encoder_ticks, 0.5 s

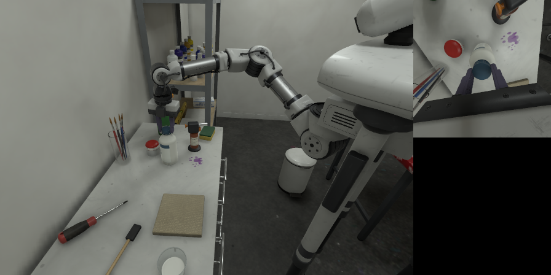R joints 8 123 -103 83 -57 82 118, 706 323 1030, 2 1 -100, -75 -66 -2, 38. Torso joints 608. Camera 55 643 1463, 64 -53 -56, -63 -78 1
2135,3447,880,2994,1405,2986,3392,38,608

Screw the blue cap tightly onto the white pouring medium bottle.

2140,3432,899,2996,1390,3001,3402,60,609
